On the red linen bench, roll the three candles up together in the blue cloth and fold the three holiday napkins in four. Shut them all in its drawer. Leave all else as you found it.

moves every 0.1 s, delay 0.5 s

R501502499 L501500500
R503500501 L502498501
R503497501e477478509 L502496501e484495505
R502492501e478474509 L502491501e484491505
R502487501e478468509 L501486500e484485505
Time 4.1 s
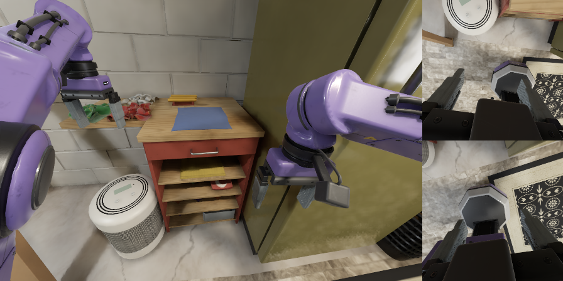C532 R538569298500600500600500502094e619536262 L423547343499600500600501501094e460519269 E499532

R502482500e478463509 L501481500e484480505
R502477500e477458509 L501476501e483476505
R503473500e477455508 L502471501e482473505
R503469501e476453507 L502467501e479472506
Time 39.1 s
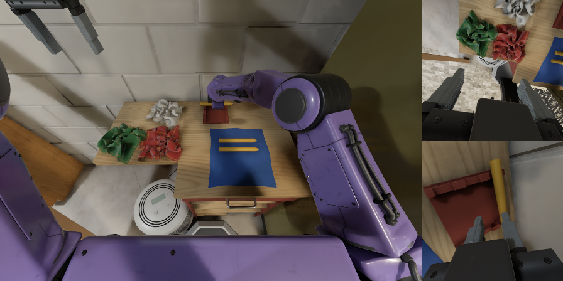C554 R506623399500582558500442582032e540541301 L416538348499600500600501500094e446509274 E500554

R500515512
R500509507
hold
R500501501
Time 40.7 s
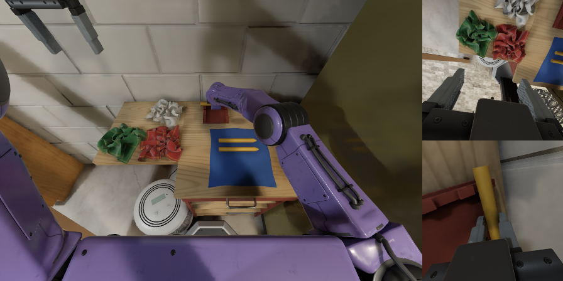C554 R505633412500577564500436577024e537559306 L416538348499600500600501500094e446509274 E500554

hold
R500494498
R500488496499500500500
R500481495498500500500
R501477494497500500500
R501479492496500501500
R502483490495500500500
R503490485493500500500
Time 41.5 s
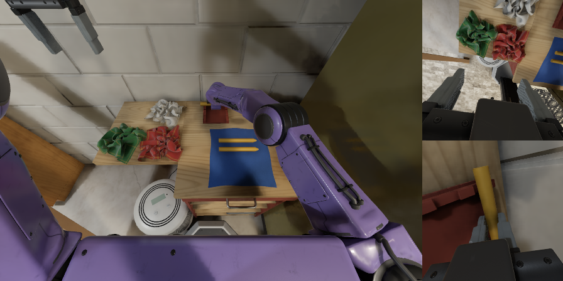C554 R505633412500577564500436577020e537559306 L416538348499600500600501500094e446509274 E500554

R507496479491500500500
R513500470488500500500e520478497
R519501461485500500500
R524502452482500500500
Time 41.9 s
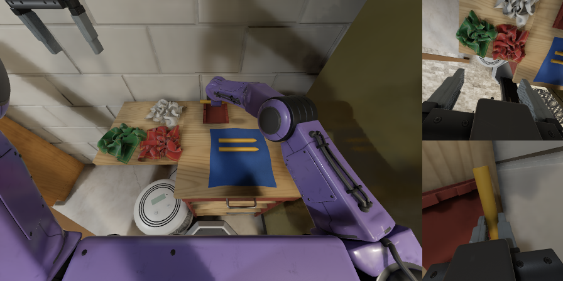C554 R505626410500579562500438579020e539553305 L416538348499600500600501500094e446509274 E500554

R528502446480500500500
R530503443479500500500
R531503442479500500500
R529504445480500500500
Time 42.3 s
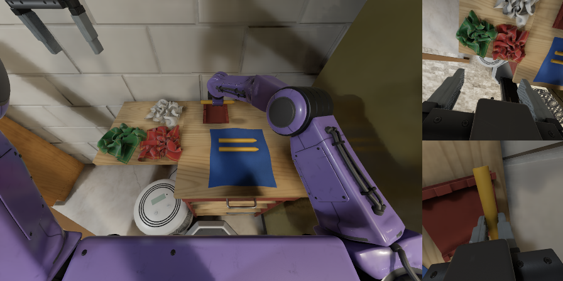C554 R507624403500584554500446584020e542547304 L416538348500600500600500500094e446509273 E500554

R527504449481500500500
R523505456483500500500
R519506464486500500500
R513508474489500500500
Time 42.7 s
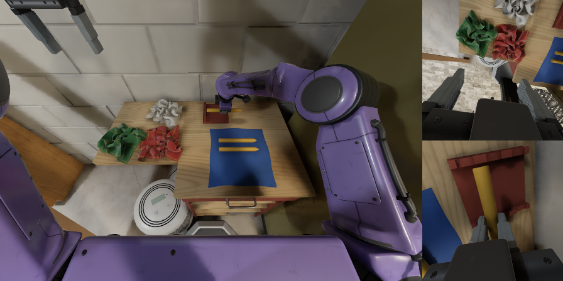C554 R516625387500593536500464593020e553537301 L416538348500600500600500500094e445509274 E500554

R509511481492500500500
R506514487494500500500
R504517489495500500500
R503516491496500500500
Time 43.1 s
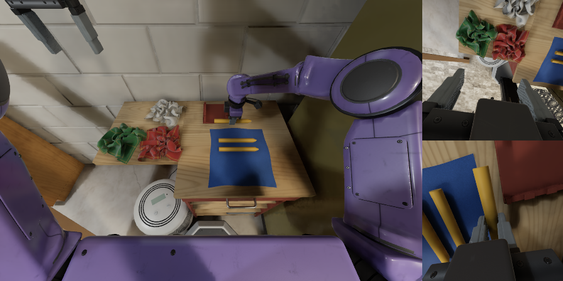C554 R526626368500599513500487599020e564530298 L416538348500600500600500500094e445509274 E500554

R503514492497500500500
R502511494
R501508495
R500505496
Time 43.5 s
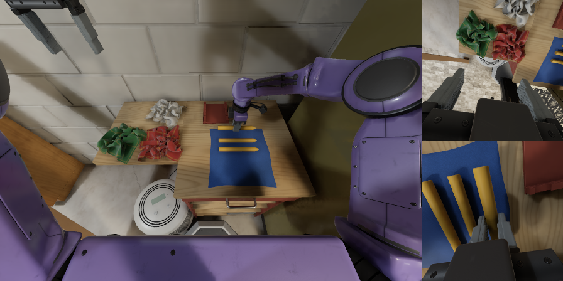C554 R529630361499600504500496600020e566532298 L416538348500600500600500500094e446509274 E500554

R500504496
R500503496
R500502496
R500501496
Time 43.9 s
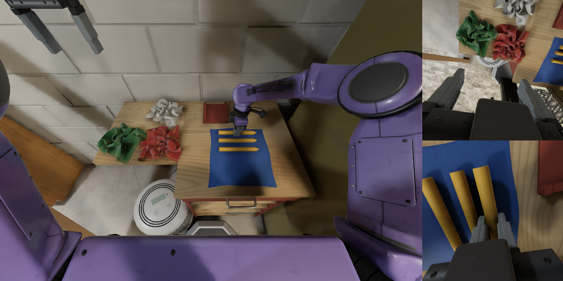C554 R529634359499600500500500600020e567533299 L416538348499600500600501500094e445509274 E500554

R500500495
R500500495
R500500494
R500500494
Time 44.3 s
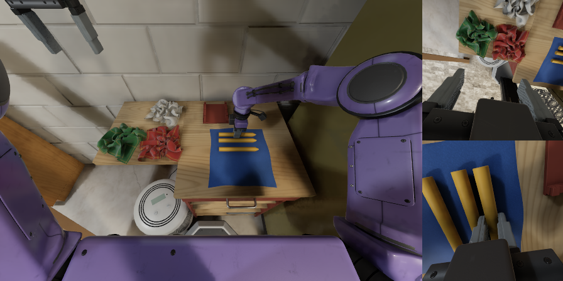C554 R529636358499600500500500600020e567533299 L416538348499600500600501500094e446509274 E500554

R500500494
R500499494
R500500494
R500500494e503498499
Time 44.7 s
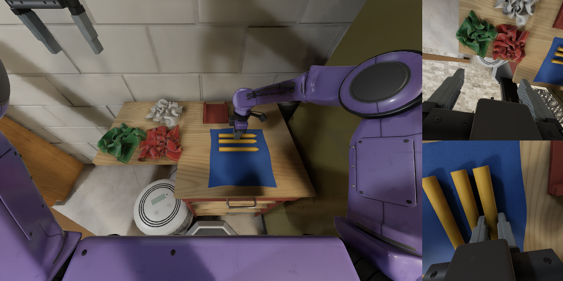C554 R529636356499600500500500600020e567532299 L416538348499600500600501500094e446509274 E500554

R500500494e503499499
R500500493e503498498
R500500493
R500499493
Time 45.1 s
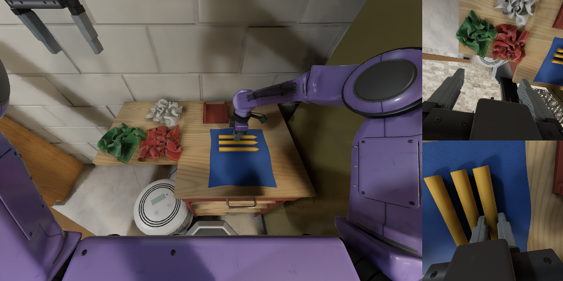C554 R529637354499600500500500600020e567531298 L416538348499600500600501500094e445509274 E500554

R500499493
R500499494
R500500494
R500500494
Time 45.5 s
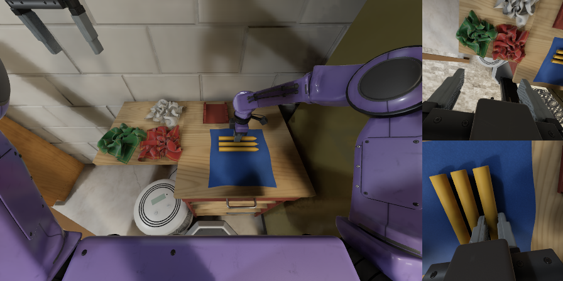C554 R529637352499600500500500600020e568530297 L416538348499600500600501500094e445509274 E500554

R500500493
R500500494
R500500494
R500500494
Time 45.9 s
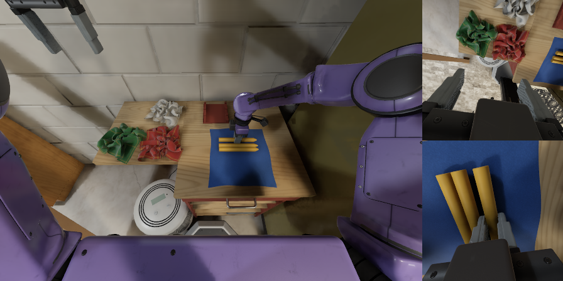C554 R529636350499600500500500600020e568529296 L416538348499600500600501500094e445509274 E500554

R500500494
R500500495
R500500495
R500500495
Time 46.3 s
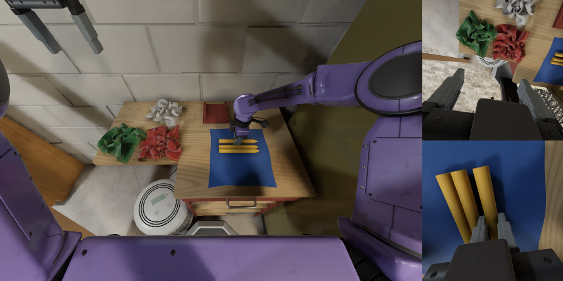C554 R529637348499600500500500600020e568528295 L416538348499600500600501500094e445509274 E500554

R500501495
R500501495
R500501495
R500501495
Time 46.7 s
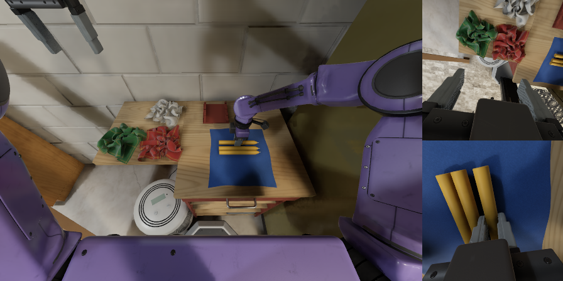C554 R529637346499600500500500600020e568527295 L416538348499600500600501500094e445509274 E500554

R500501496
hold
hold
hold
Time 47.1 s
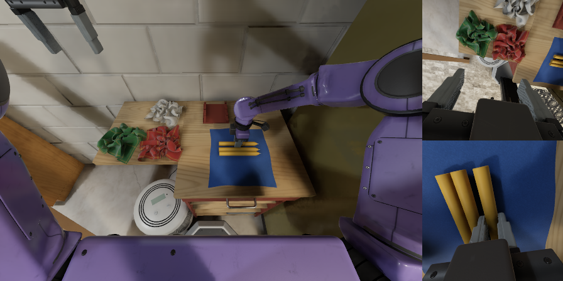C554 R529637345499600500500500600020e568527294 L416538348499600500600501500094e445509274 E500554

hold
hold
hold
hold
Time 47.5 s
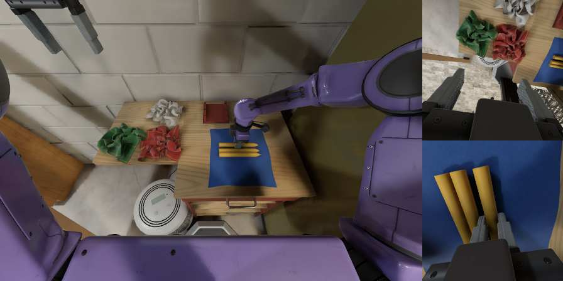C554 R529637343500600500500500600020e568526294 L416538348499600500600501500094e446509274 E500554

hold
R501501500500500500510
R501501500500500500504
hold
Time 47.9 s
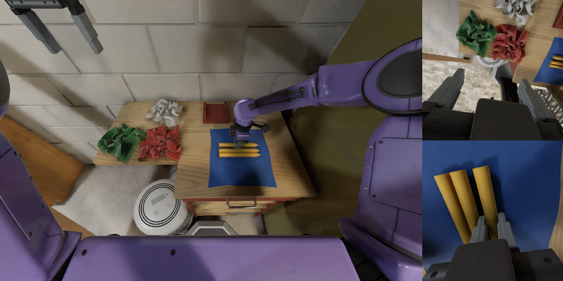C554 R529637343500600500500500600020e568526294 L416538348499600500600501500094e446509274 E500554

hold
hold
hold
R499497500 L504505501500502500497
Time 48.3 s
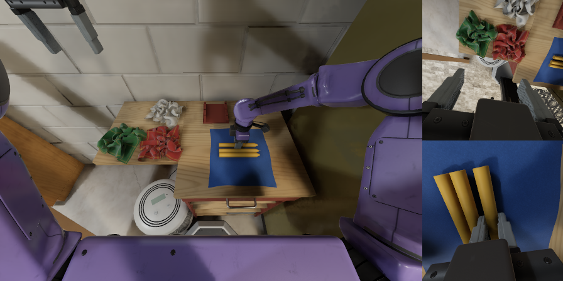C554 R529637343500600500500500600030e568526294 L416538348499600500600501500094e446509274 E500554

R500494500 L508510501500505500493
R500490500 L513517502500508500500
R500488500 L517520502500510500496
R500487500 L520524503500511500500
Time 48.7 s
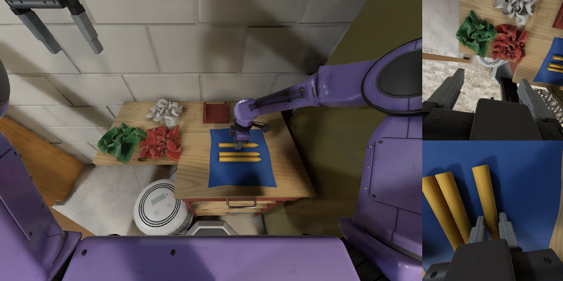C554 R530638343500600500500500600024e568526294 L416538348499600500600501500094e445509274 E500554

R500487500 L522526504500512500497
R500488500 L523527504500513500500e514501496
R500490500 L524527504500514500496e507498493
R500492500 L526528504500514500500e500495492
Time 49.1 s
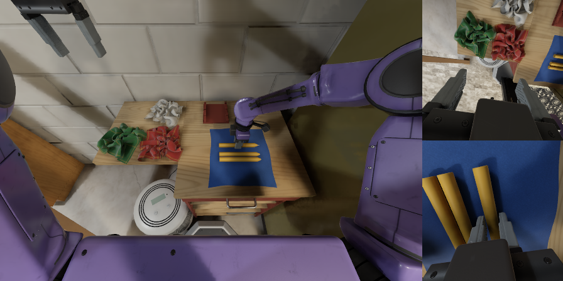C554 R530636343500600500500500600024e569525293 L418541348500600500600500496087e448509273 E500554

R501494501 L527528504500515499496e496495492
R502495502 L529528505500516500500e494495494
R504496503 L532529506500517500496e492496496
R505496504 L535531506500518500500e490497499
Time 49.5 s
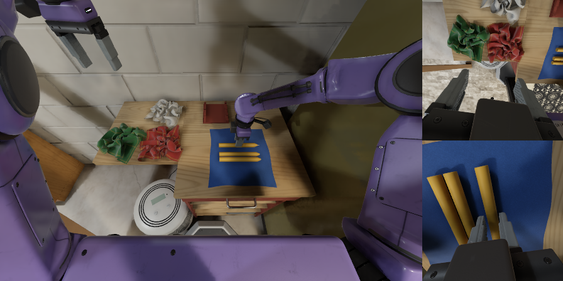C554 R529632343500600500500500600024e569523292 L425550350500600500598500482080e453510272 E500554

R506496506500500500503 L538531506500519500496e493499501
R507497507 L540532506500520499500e494501504
R508497508 L541532507500521499496e499504508
R509497508 L542533508500521499500e498505511
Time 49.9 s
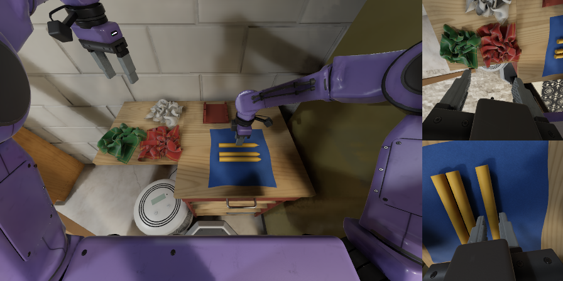C554 R530629344500600500500500600024e570523291 L434559351500600500594500465072e453508270 E500554

R510497509 L543534508501521500496e499507513
R510497510 L544534508501521500500
R510498510 L545535507501522500496
R510498510 L545534507500522499500e506514519
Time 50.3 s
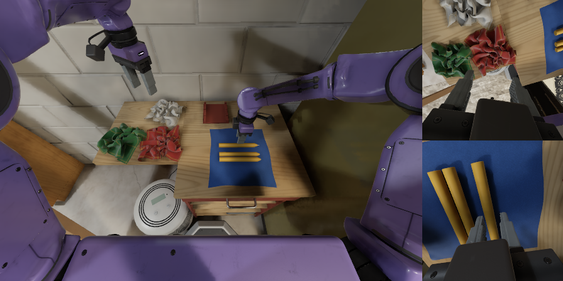C554 R532628346500600500500500600027e572523291 L448572354500600499582500443060e450508271 E500554

R511498511 L544534507500521499496e501515522
R511498511 L543534508500520499500e502517523
R511498511 L541533508501519500496e507519522
R510498511 L541533507501519500500e507521522
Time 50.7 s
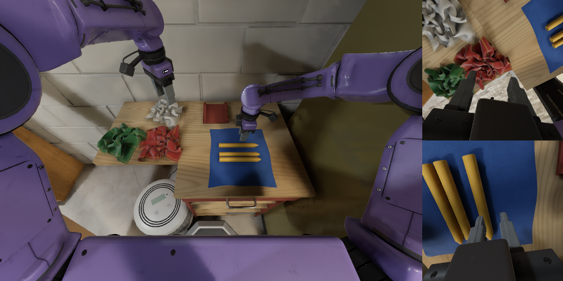C554 R535627348500600500500500600027e573524291 L460582356500600500568500427056e450510274 E500554

R510499510500500500503 L540532506500518500496e507523522
R509499510 L537532506500516499500e507524521
R508499510 L534531506500514499496e506525521
R507499510 L531530506501513499500e508525518
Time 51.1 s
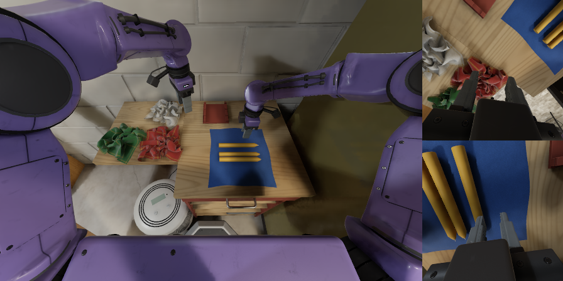C554 R538626352500600500500500600027e575525292 L475593359500600499548500412048e452516281 E500554

R507499510 L529529505501512500500e507525517
R507501509 L526528504501510500500e506525516
R506502509 L524527504500509500497e504526516
R505504510 L523527504500508499500e504527515
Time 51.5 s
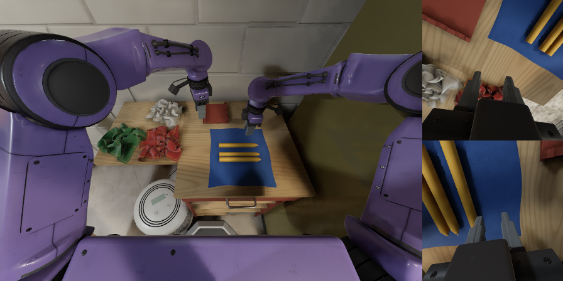C554 R542626356500600500500500600030e576527293 L490606361499600499526500403036e455525291 E500554

R505506510 L522527504500508499500e505528514
R505508510 L521526503501507500500e507527511
R505509509 L519524503501506500497e507526510
R504509507 L515522502501504500500
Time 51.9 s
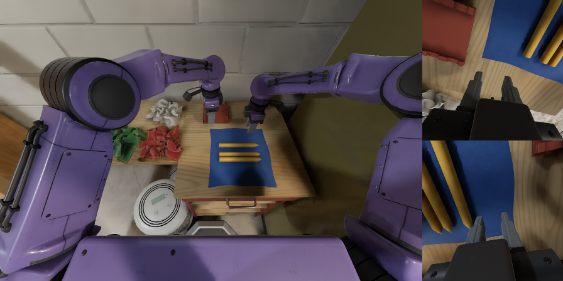C554 R545626359500600500500500600030e577529294 L500616363499600500513500401033e458534297 E500554

R502509505 L511519502500503499500
R501510503 L506517501e501516506
R500511501 L503515500e498512505
R500512500 L502515500e498511504
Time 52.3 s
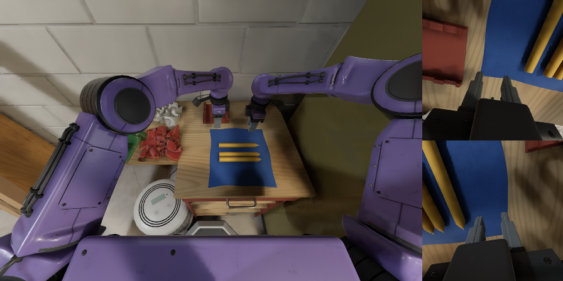C554 R546628363500600500500500600030e577532296 L507625364500600500503500400030e460544301 E500554

R500512500 L501513500
R500511500 L501511500
R500510500 L500508500
R500506500
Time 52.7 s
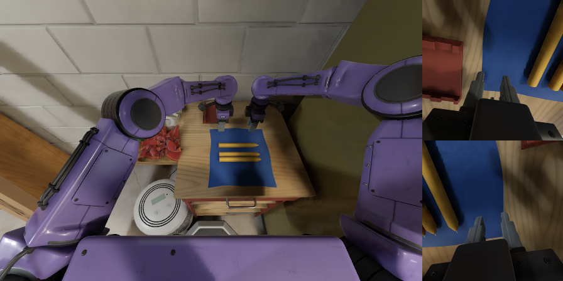C554 R547631364500600500500500600030e577534298 L511631365500600500500500400030e461549302 E500554

L500502500
hold
hold
R500492496
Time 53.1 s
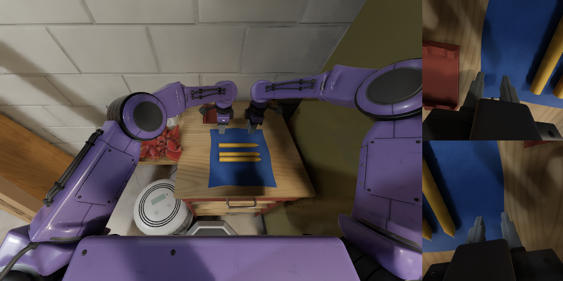C554 R547635364500600500500500600030e576536299 L511636365500600500500500400030e461552304 E500554

R500484493
R499479489
R498480484
R496486478
R493493471
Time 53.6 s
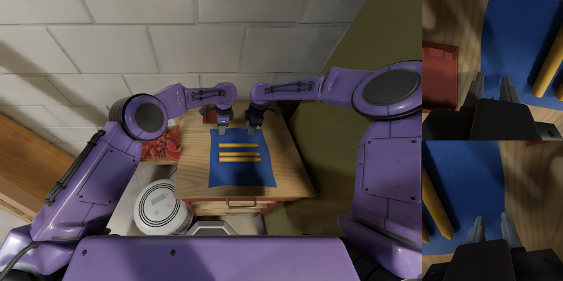C554 R547636365500600500500500600030e576537300 L511636365500600500500500400030e461553304 E500554

R488498462
R483499453e500478482
R479499446e497476479
R477499442e494476478
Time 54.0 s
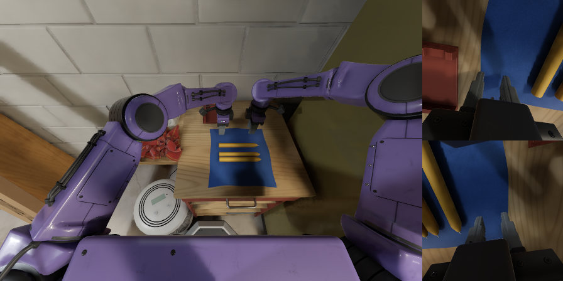C554 R547630361500600500500500600030e578530295 L511636365500600500500500400030e461553304 E500554

R477500442e490477478
R478500444e489479479
R481500451499500499500e489483482
R485501459e490487485
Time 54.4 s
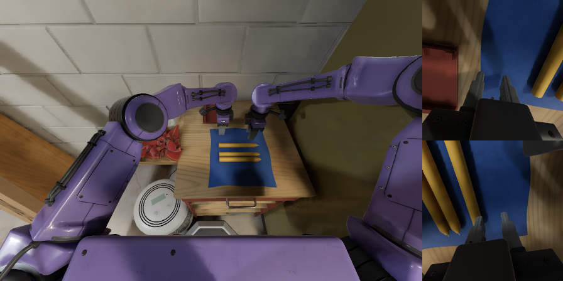C554 R543629347500600501500499600030e578523289 L511637365500600500500500400030e461553304 E500554

R489503468e491491490
R492506475
R494510480
R495514484
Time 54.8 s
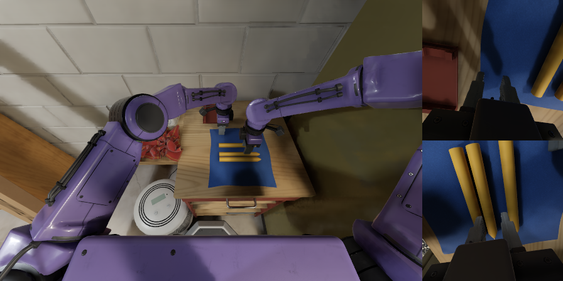C554 R535629329500600501500499600030e574515281 L511637365500600500500500400030e461553304 E500554

R496515487
R497514491
R498510496
R499507499
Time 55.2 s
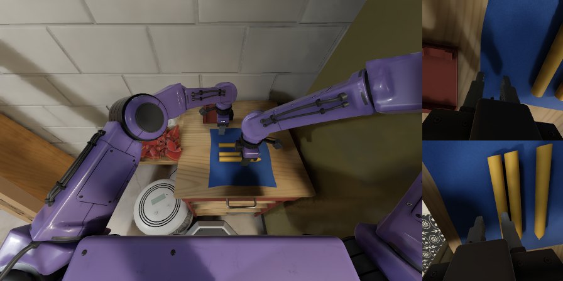C554 R531630319501600500500500600030e571513279 L511636365500600500500500400030e461553304 E500554

R500505502
R500504504
R500503505
R500502505
